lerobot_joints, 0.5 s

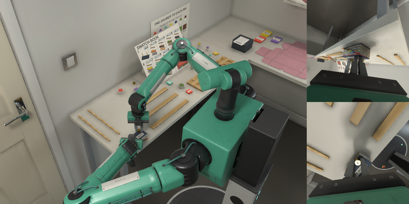R joints 104 12 -113 105 -81 67 140, 489 29 854, 0 0 -100, -79 -62 0, 17. L joints 82 59 -108 135 -146 30 -136, 464 100 854, 42 -67 -61, 85 53 -1, 4. Torso joints 556. Base. Camera -232 839 2055, 45 -58 -68, -79 -61 0
{"right_j1.pos": 103.7, "right_j2.pos": 11.9, "right_j3.pos": -113.1, "right_j4.pos": 104.5, "right_j5.pos": -81.2, "right_j6.pos": 67.2, "right_j7.pos": 140.1, "right_grip.pos": 15, "left_j1.pos": 82.2, "left_j2.pos": 59.5, "left_j3.pos": -108.0, "left_j4.pos": 135.1, "left_j5.pos": -145.6, "left_j6.pos": 29.8, "left_j7.pos": -135.6, "left_grip.pos": 3, "t1.pos": 556.1, "forward.pos": 0.0, "left.pos": 0.0, "turn_left.pos": 0.0}

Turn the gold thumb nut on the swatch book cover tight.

{"right_j1.pos": 104.5, "right_j2.pos": 11.5, "right_j3.pos": -114.3, "right_j4.pos": 104.3, "right_j5.pos": -80.1, "right_j6.pos": 66.1, "right_j7.pos": 168.0, "right_grip.pos": 9, "left_j1.pos": 82.3, "left_j2.pos": 59.3, "left_j3.pos": -108.3, "left_j4.pos": 134.9, "left_j5.pos": -145.3, "left_j6.pos": 30.0, "left_j7.pos": -135.7, "left_grip.pos": 6, "t1.pos": 555.7, "forward.pos": 0.2, "left.pos": -0.1, "turn_left.pos": 0.0}
